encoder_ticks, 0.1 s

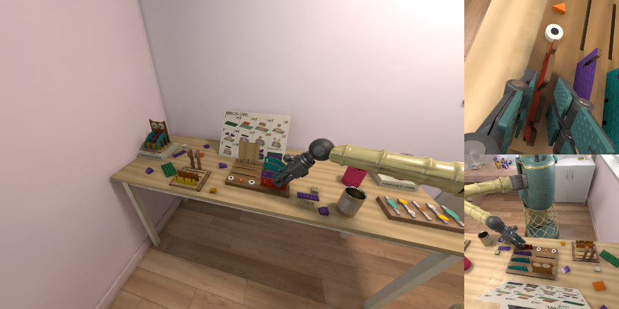R joints 120 75 58 120 111 53 -29, 653 -303 77, 24 51 -82, 91 -42 1, 24. Torso joints 481. Base. Head -8 33. Camera 139 -13 571, 84 -11 -54, -14 -99 0
3419,2903,2705,3415,3307,2646,1723,24,481,0,0,2048,1959,2418

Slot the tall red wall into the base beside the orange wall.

3418,2903,2705,3416,3307,2646,1724,0,481,0,0,2048,1959,2419
